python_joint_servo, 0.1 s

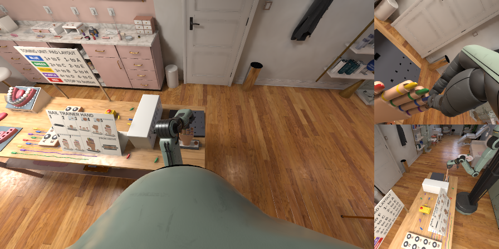R joints -7 3 136 -31 -96 3, 531 -56 1099, 9 -35 -93, 95 -26 19, 0, tips 19 47 148, 22 63 150, 8 54 76, -13 52 67. Torso joints 752. Base. Head -6 55. Camera 102 -7 1722, 57 -6 -82, -10 -99 0
arm.servo_j([-0.129, 0.050, 2.379, -0.549, -1.668, 0.045])
arm.gripper.move(0.000)
arm.move_thumb(0.019, 0.047, 0.148)
arm.move_index(0.022, 0.063, 0.150)
arm.move_middle(0.008, 0.054, 0.076)
arm.move_ring(-0.013, 0.052, 0.067)
torso.move(0.752)
base.move(0.000, 0.000, 0.000)
head.move(-0.104, 0.960)

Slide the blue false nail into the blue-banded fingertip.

arm.servo_j([-0.124, 0.076, 2.366, -0.542, -1.714, 0.022])
arm.move_thumb(0.022, 0.060, 0.144)
arm.move_index(0.025, 0.050, 0.146)
arm.move_middle(0.008, 0.053, 0.077)
head.move(-0.106, 0.959)
